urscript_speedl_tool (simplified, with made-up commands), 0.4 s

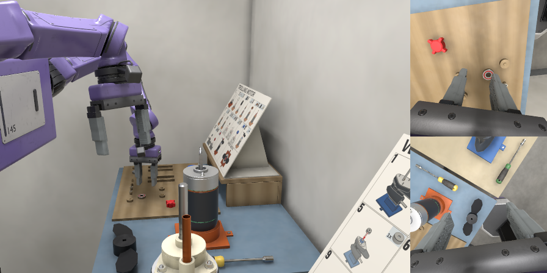R -163 200 686, 13 98 -12, -66 0 -75, 94. L -196 456 1106, 0 100 0, -99 0 16, 42. Base. Camera 535, 0 26 97, 100 0 0

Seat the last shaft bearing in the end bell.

right: speedl(in_tool([0.000, 0.000, 0.000, 0.00, 0.00, 0.00]), a=5)
right: rq_move(0)
left: speedl(in_tool([-0.021, 0.032, 0.031, 0.00, 0.00, 0.04]), a=5)
left: rq_move(142)
set_base([0.000, 0.000, 0.000])
